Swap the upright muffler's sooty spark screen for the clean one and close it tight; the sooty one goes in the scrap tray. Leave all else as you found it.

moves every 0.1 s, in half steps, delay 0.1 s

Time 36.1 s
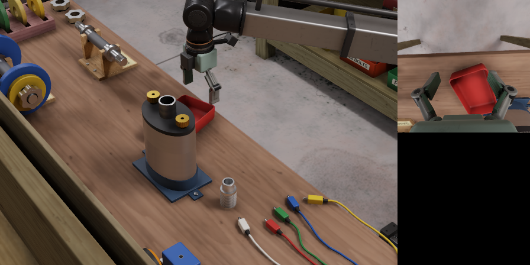C538 R495738590500600500560500420096e520685588

hold
R499492493500504500500
R499478480500508500500
R495456460500520500500
R494432440500530500500
R491414421500544500500
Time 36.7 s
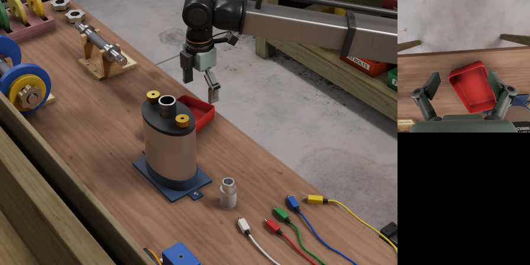C538 R495735588500600500557500418096e520682586

R490400411500556500500
R489392404500566500500
R488388400500574500500
R489386397500576500500
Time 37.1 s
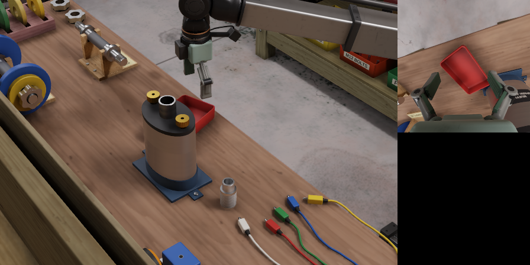C538 R493721575500600500534500406096e518670575

R489386397500578500500
R489388397500576500500
R488388400500576500500
R488392403498568501500
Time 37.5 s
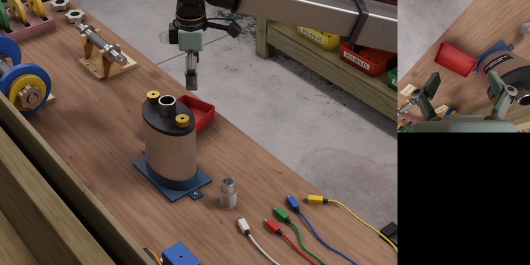C538 R491704559500600501493501400096e515654560

R489398407497560500500
R491414421497546500500
R494432437499534498500
R496456459500520500500
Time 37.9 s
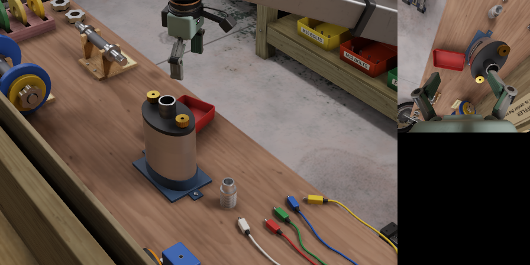C538 R489688545500600500461500408096e513639548

hold
R499490490500504500500
hold
hold
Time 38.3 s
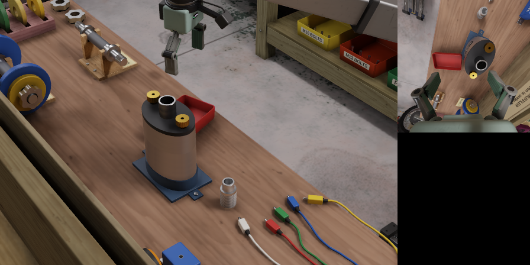C538 R489682540500600500453500412096e512634543

R500500500
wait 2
R493502501500518500460
R486506499500538500460
R477510501500566500460
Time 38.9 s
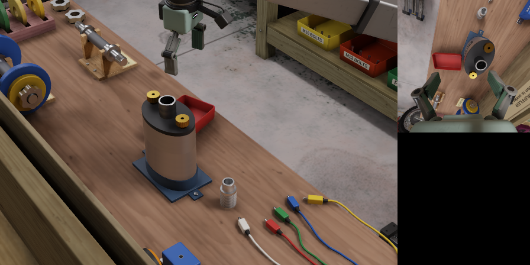C538 R489682540500600500451500413096e512634543

R472514501500590500460
R469516500500610500470
R469516500500622500500
R469516500500630500500
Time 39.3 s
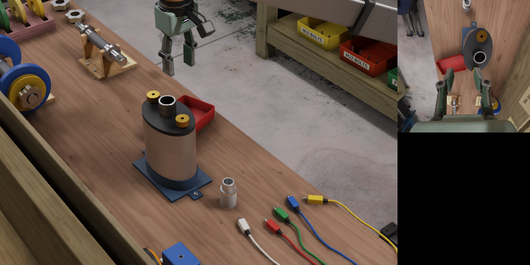C538 R486683540500600500425500434043e508636543

R470516502500632500500
R472516501500634500500
R470518499500634500500
R470518499500634500500
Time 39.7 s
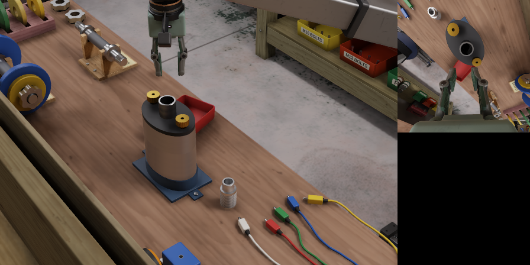C538 R480686540500600500400500504033e503638543

R469518500500632500500
R469516500500626500500
R470516502501616502500
R474514501501594502500
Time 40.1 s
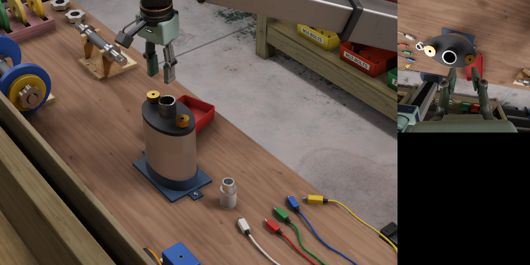C538 R475689540500600500426501568033e499640543

R477514501500572500500
R484508500500544500500
hold
R497502500
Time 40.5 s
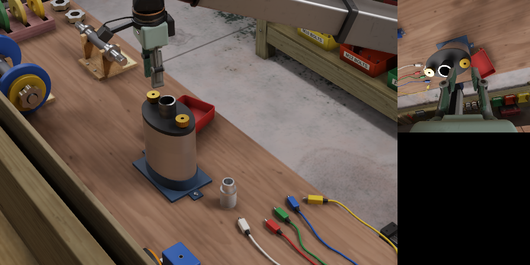C538 R472691540500600500462500593033e495642543

hold
hold
hold
hold
R498514501
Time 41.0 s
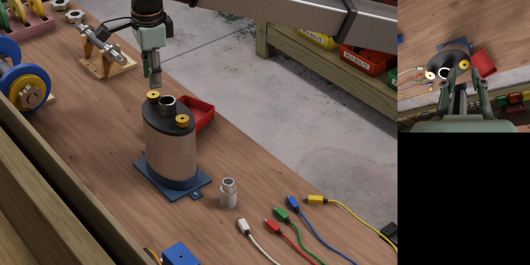C538 R471691540500600500466500594033e495642543

R497528503
R497544503
R498548501
R500548500
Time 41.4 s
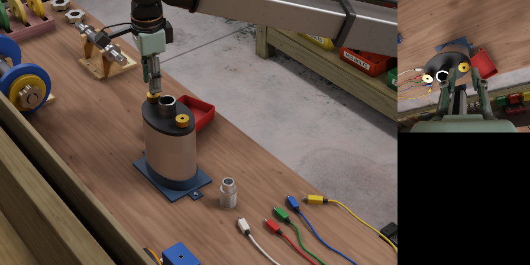C538 R471696540500600500466500594033e495645543

R500542500
R500530500
hold
hold
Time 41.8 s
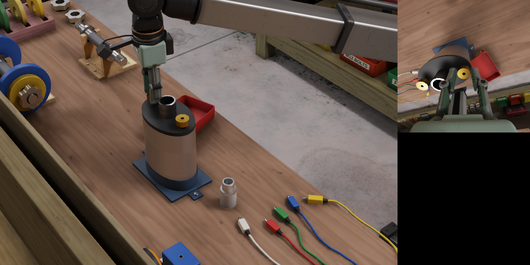C538 R471702540500600500466500594033e495651543

hold
hold
R500500500500500500484
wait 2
R500500500
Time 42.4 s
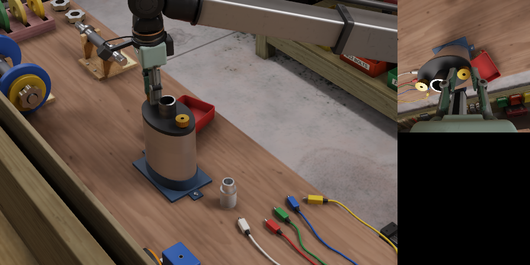C538 R471702540500600500466500594027e495652543

hold
hold
R500500500500476500500
R500500500500432500500
R500500500500388500500
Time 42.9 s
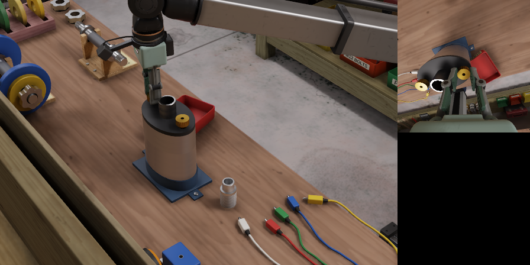C538 R471702540500600500464500593027e495652543

R500500500500360500500
R500500500500348500500
R500500500500344500500
R500500500500344500500
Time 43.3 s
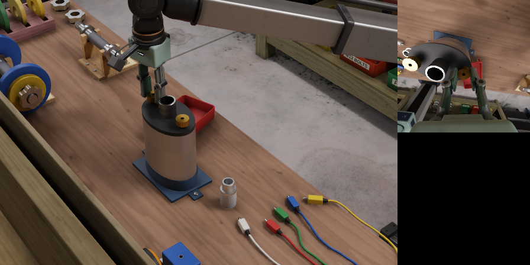C538 R471702540500600500416500554027e495652543

R500500500500344500500
R500500500500344500500
R500500500500342500500
R500500500500342500500
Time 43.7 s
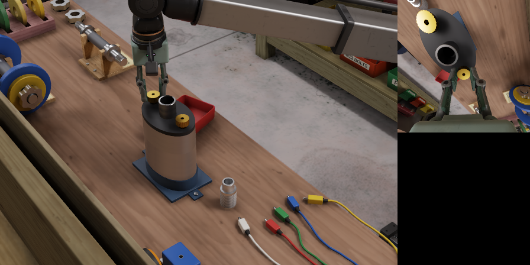C538 R471702540500600500401500484027e495652543

R500500500500342500500
R500500500500342500500
R500500500500342500500
R500500500500342500500
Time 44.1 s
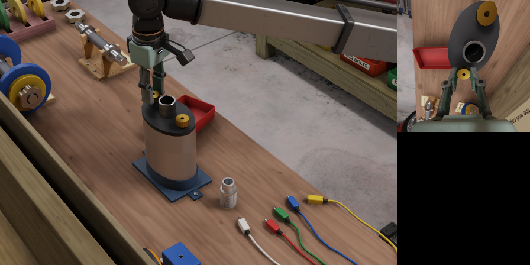C538 R471702540500600500446500416027e495652543

R500500500500342500500
R500500500500342500500
R500500500500344500500
R500500500500344500500
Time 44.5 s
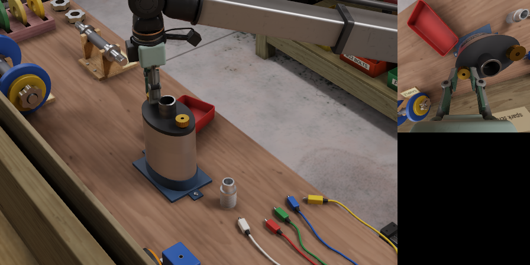C538 R471702540500600500536500407027e495652544

R500500500500342500500
R500500500500342500500
R500500500500342500500
R500500500500342500500
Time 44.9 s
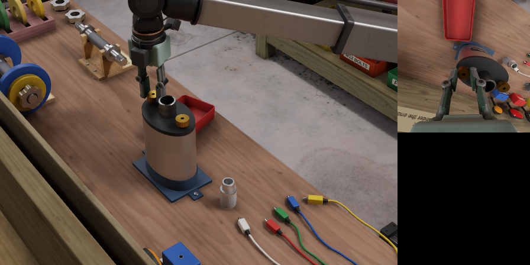C538 R471702540500600500593500464027e495652544

R500500500500342500500
R500500500500342500500
R500500500500344500500
R500500500500344500500
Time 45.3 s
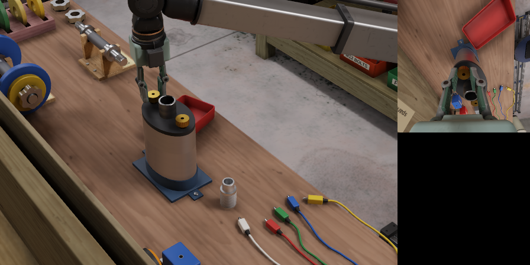C538 R471702540500600500589500545027e495652544

R500500500500342500500
R500500500500368500500
R500500500500412500500
hold
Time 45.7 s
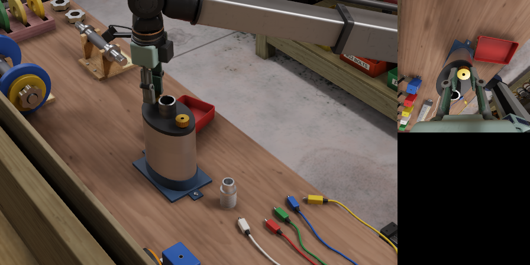C538 R471702540500600500529500596027e495652543

R500500500500482500500
hold
hold
hold
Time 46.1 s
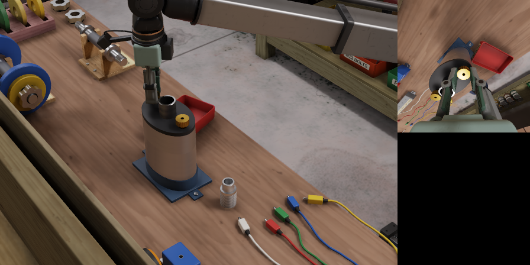C538 R471702540500600500509500600027e495652543

hold
R500500500500500500510
R500500500500500500505
hold
hold
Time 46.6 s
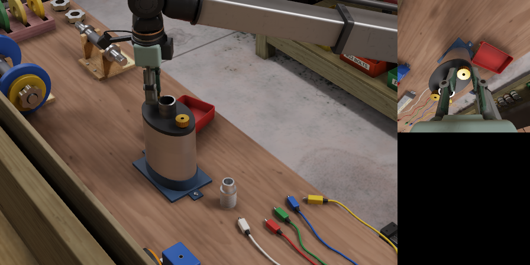C538 R471702540500600500509500600037e495652543

hold
hold
R500500500500524500500
R500500500500570500500
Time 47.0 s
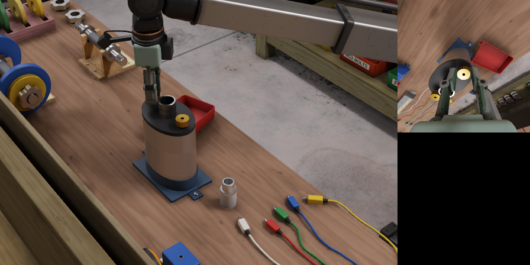C538 R471702540500600500509500600032e495652543

R500500500500612500500
R500500500500640500500
R500500500500650500500
R500500500500656500500
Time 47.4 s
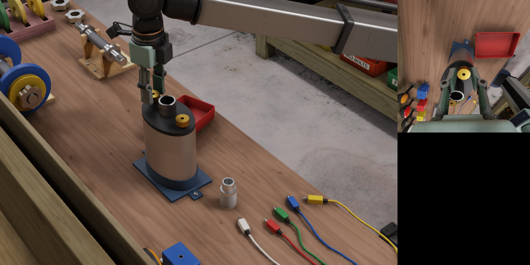C538 R471702540500600500552500585032e495652543

R500500500500656500500
R500500500500658500500
R500500500500658500500
R500500500500658500500
